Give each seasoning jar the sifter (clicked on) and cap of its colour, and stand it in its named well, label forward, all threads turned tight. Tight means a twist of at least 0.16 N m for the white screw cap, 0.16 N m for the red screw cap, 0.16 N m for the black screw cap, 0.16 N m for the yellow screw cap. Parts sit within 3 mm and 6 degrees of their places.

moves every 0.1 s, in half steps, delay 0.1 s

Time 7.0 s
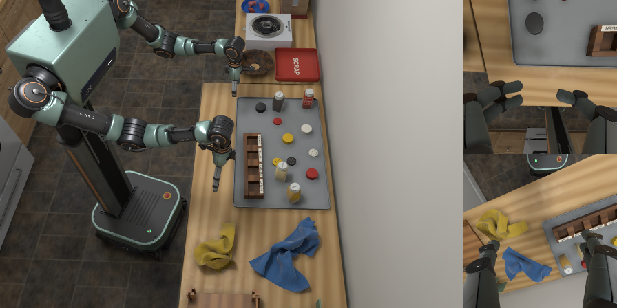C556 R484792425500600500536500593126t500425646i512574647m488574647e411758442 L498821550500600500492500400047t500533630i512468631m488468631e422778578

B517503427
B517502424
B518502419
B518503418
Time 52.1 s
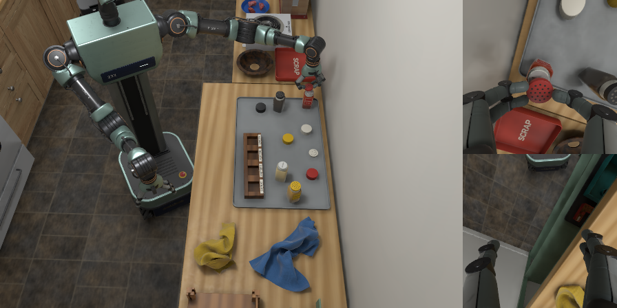C556 R418838426500600500590500544126t500425646i512574647m488574647e374804488 L582831563506600499404506473032t500526630i512477631m488476631e508781601

L498504494
L497506500
L496506501
L497504500
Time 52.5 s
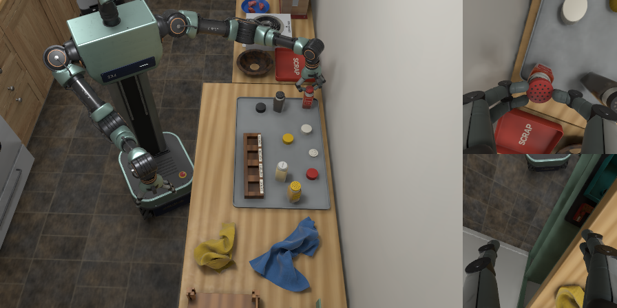C556 R418838426500600500590500544126t500425646i512574647m488574647e374804488 L582832561508600498404508473032t500526630i512477631m488476631e508781601

L498502501
L500500500
L501500502501500502500
hold
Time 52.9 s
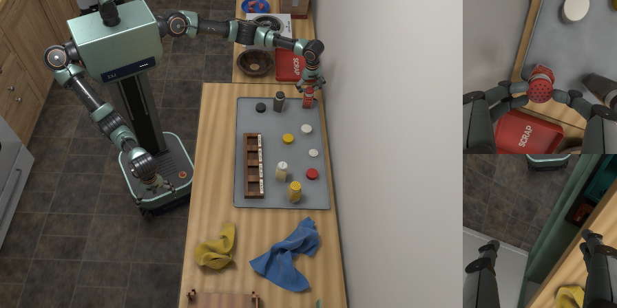C556 R418838426500600500590500544126t500425646i512574647m488574647e374804488 L583834561508600498404508473032t500526630i512477631m488476631e508782600

L500500503502500506500
L497500503502500509500
L497502500501500513500
L496502501503500513500
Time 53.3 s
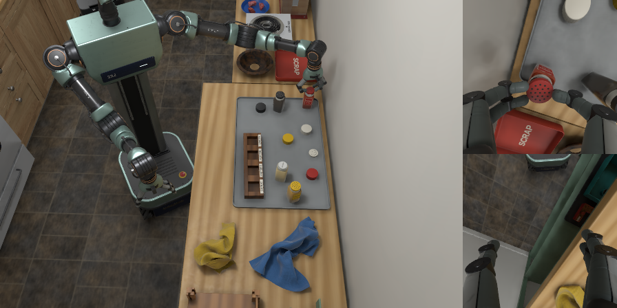C556 R418838426500600500590500544126t500425646i512574647m488574647e374804488 L584834561504600499404504473032t500526630i512477631m488476631e509783594

L494504500503500513500
L493504501504500510500
hold
hold
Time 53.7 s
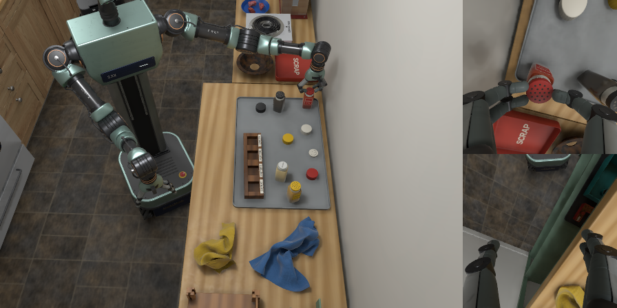C556 R418838426500600500590500544126t500425646i512574647m488574647e374804488 L583835561495600501404496473032t500526630i512476631m488476631e510781584

L496502501500500500500
hold
hold
L494506502t500487493i500510496m500511496
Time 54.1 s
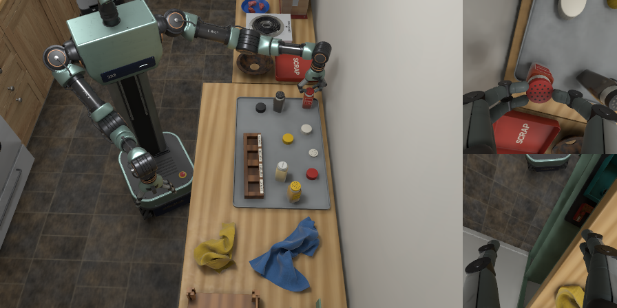C556 R418838426500600500590500544126t500425646i512574647m488574647e374804489 L583835561494600502404495473032t500526630i512476631m488476631e510780583

L494510502t500480488i500517492m500517492
L496518501t500475484i500521489m500521489
L496524501
L496530501
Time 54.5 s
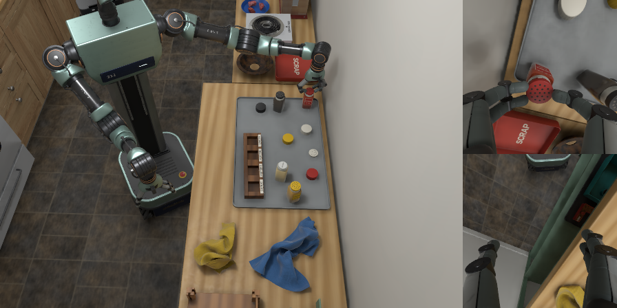C556 R417838426500600500590500544126t500425646i512574647m488574647e374804488 L583835561495600501404496473032t500526629i512476631m488476631e510780583

L496536501t500475486i500522489m500522489
L496538501
L496534501
L496528501
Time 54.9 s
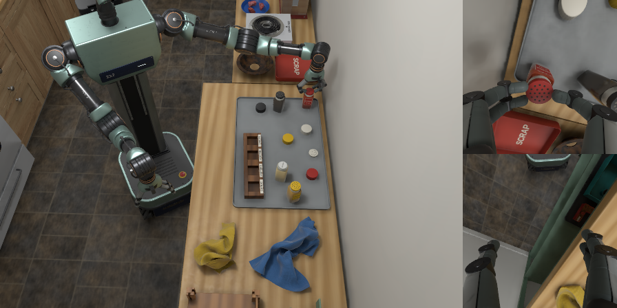C556 R417838426500600500590500544126t500425646i512574647m488574647e374804488 L583836561496600501404496473033t500526629i512476630m488476630e510780582

L496518501
L497510503
L497500503
L496494501
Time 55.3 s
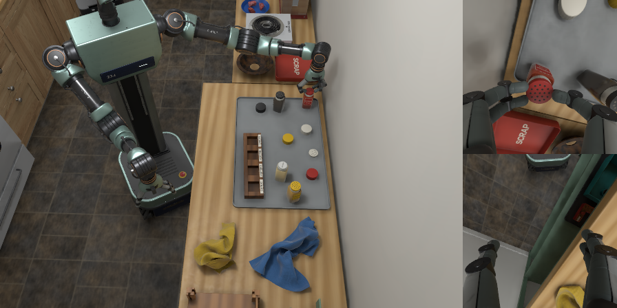C556 R418838426500600500590500544126t500425646i512574647m488574647e374804488 L583835561495600501404495473032t500526629i512476630m488476631e510780583

L496490501
L496488501
L494488502t500475484
L494490502
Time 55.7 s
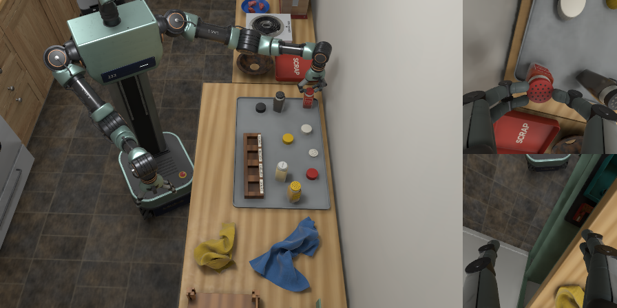C556 R418838426500600500590500544126t500425646i512574647m488574647e374804488 L583834561494600502404495473032t500526631i512477631m488477631e510780583

Lt500474482
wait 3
R496498501
L494498502
L494502502
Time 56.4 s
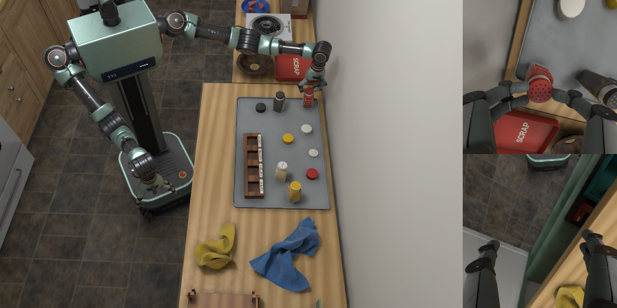C556 R418838426500600500590500544126t500425646i512574647m488574647e374804488 L583834561494600502404495473032t500526631i512477631m488477631e510780584

L496504501
L496504501
L494504500
hold
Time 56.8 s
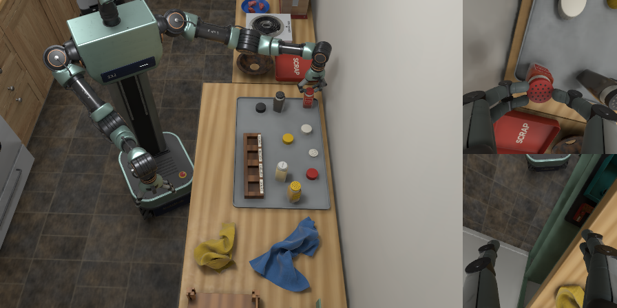C556 R418838426500600500590500544126t500425646i512574647m488574647e374804488 L583835561494600501404495473032t500526631i512477631m488477631e510780583

hold
L496504501
hold
Lt500485492i500511496m500511496
Lt500500501i500501500m500501500
Lt500502500i500499500m500499500
Lt500503500i500497500m500497500
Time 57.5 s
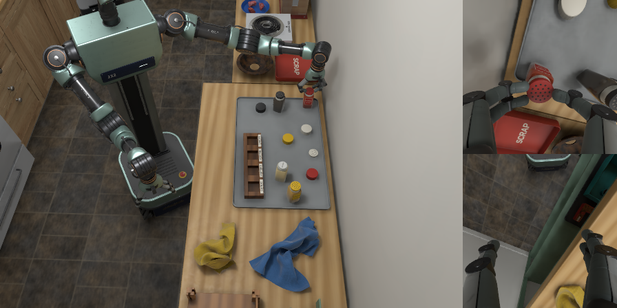C556 R418838426500600500590500544126t500425646i512574647m488574647e374804488 L583835561495600501404495473032t500526631i512477631m488477631e510780583

Lt500504500i500495500m500495500
Lt500509500i500491500m500491500
Lt500507499i500492501m500490501
Lt500503499m500492501
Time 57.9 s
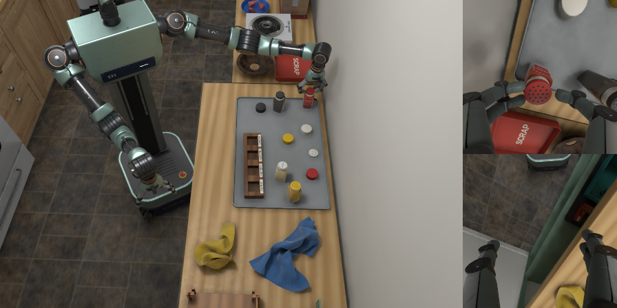C556 R418838426500600500590500544126t500425646i512574647m488574647e374804488 L583836561494600502404495473045t500533631i512470631m488470631e510781583

L494490502i500499499m500498499
L496480501m500502499
L495474497500506500500t500499500
L493470492499516498500
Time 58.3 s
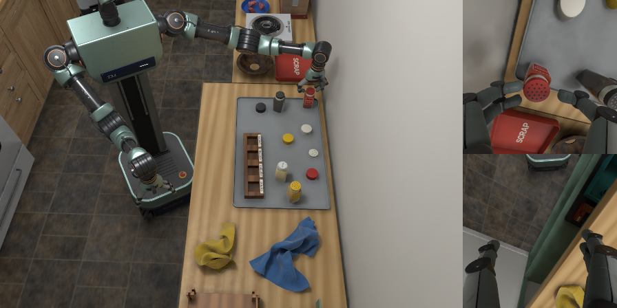C556 R418838426500600500590500544126t500425646i512574647m488574647e374804488 L583834561494600502404495473049t500534630i512468630m488467631e510780584

L490474482497532497500
L486482472496550495500
L483492462495560494500
L484498464495556494500
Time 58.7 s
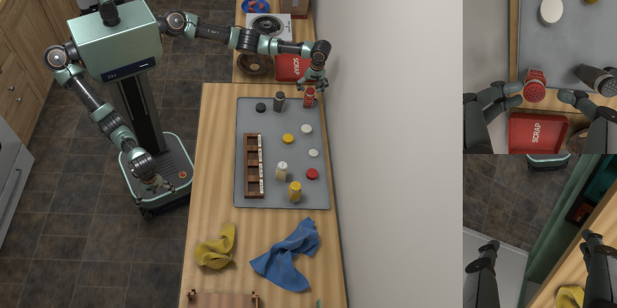C556 R418838426500600500590500544126t500425646i512574647m488574647e374804488 L582830556497600501400497500048t500533630i512468630m488468631e510781584

L488500471496544495500
L490498479500528497500
L492498488500514497500
L493498495
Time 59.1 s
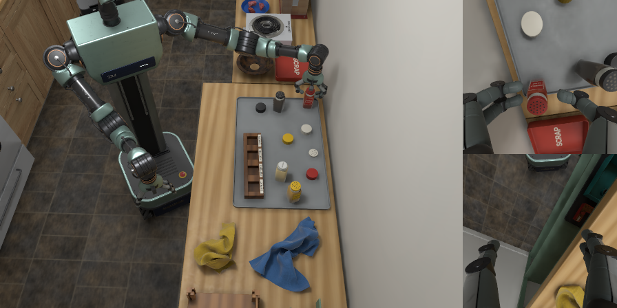C556 R418838426500600500590500544126t500425646i512574647m488574647e374804488 L580830550500600500404500528048t500533630i512468630m488468631e509784584

L496498501
L496496501498500501500
hold
L496498501500500500500
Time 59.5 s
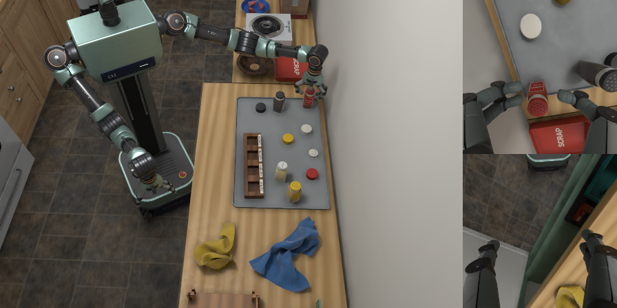C556 R418838426500600500590500544126t500425646i512574647m488574647e374804488 L580830550500600499404500529048t500533630i512468630m488468631e509784584

B503499499
B512496495
B525492489
B537488483
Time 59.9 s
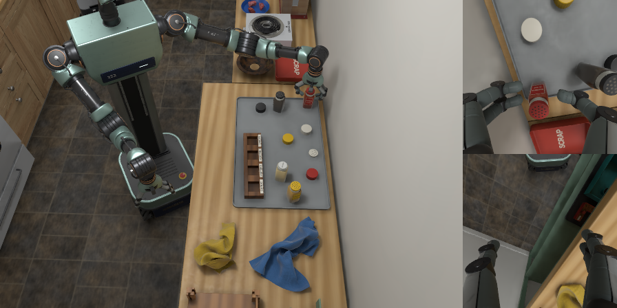C556 R417837424500600500590500544126t500425646i512574647m488574647e374804487 L580830546500600499405500530048t500533630i512468630m488468631e509784582

B547485478
B553482476
B557481474
B555482475
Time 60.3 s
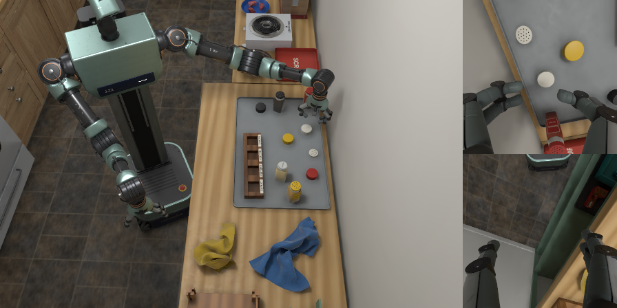C556 R410838399500600500593500538126t500425646i512574647m488574647e371804467 L581830511500600500407500536048t500533630i512468630m488468631e512784554

B552483476
B542486480
B532489484
B521493490
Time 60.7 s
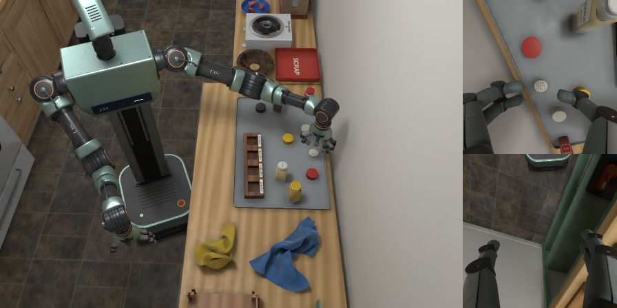C556 R401838376500600501595500532126t500425646i512574647m488574647e367804446 L579830476500600500409500542048t500533630i512468630m488468631e513784524

B508497496
L497496508
hold
hold
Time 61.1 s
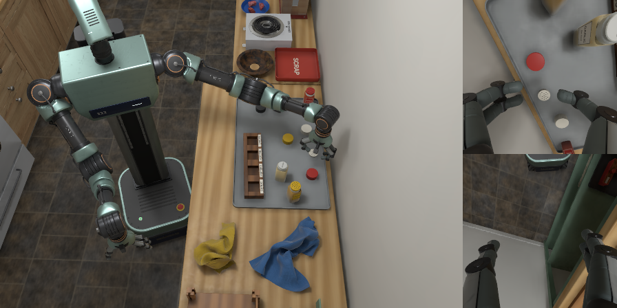C556 R399838373500600500595500530126t500425646i512574647m488574647e366805441 L578830471500600500410500543048t500533630i512468630m488468631e513784515

hold
hold
hold
hold
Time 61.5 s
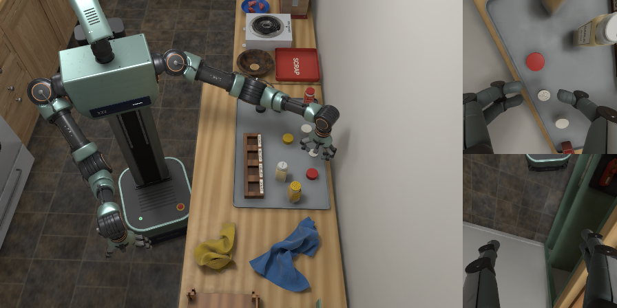C556 R399838372500600500595500530126t500425646i512574647m488574647e365804440 L578830470500600500410500543048t500533630i512468630m488468631e513784515

hold
hold
hold
L498504507500506500500
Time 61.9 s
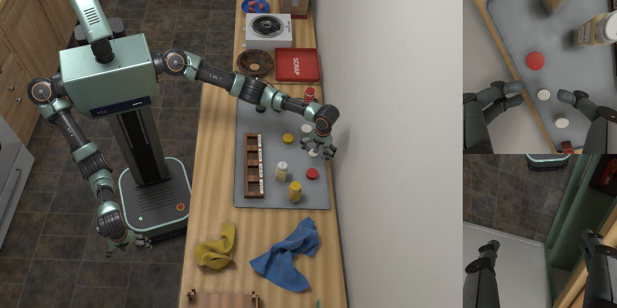C556 R399838373500600500595500530126t500425646i512574647m488574647e366804441 L578830471500600499410500543048t500533630i512468630m488468631e513784515

L499512517500516500500
L502524530500534500500
L504534541499550498500
L507544550499568498500
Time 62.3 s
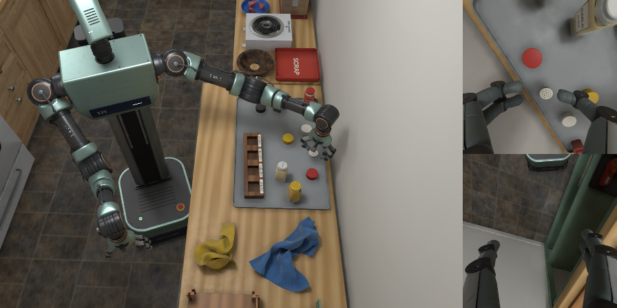C556 R399838372500600500595500530126t500425646i512574647m488574647e366804440 L579834474500600500418500558048t500533630i512468630m488468631e513785518

L508546554500580500500
L508542552500576500500
L507540544500568500500
L505534539500554497500
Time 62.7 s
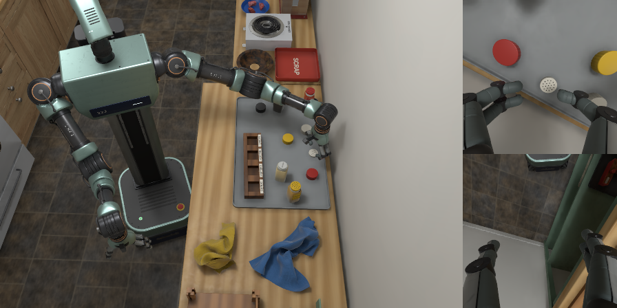C556 R399838373500600500595500530126t500425646i512574647m488574647e366804440 L582844484500600500458500591048t500533630i512468630m488468631e513786525

L502528533499542498500
L501518526500526500500
L499510517500514500500
L498502507502506499500
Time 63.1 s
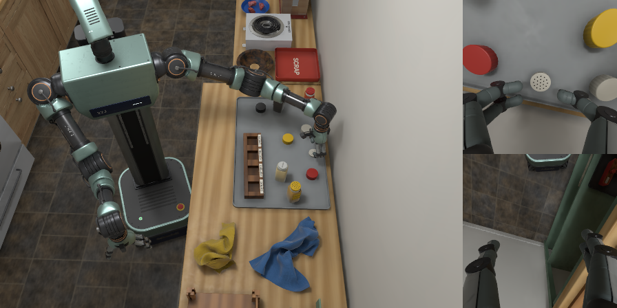C556 R399838373500600500595500530126t500425646i512574647m488574647e365804440 L583850490500600500483500599048t500533630i512468630m488468631e513786529

hold
L496496501500500500500
hold
hold
hold
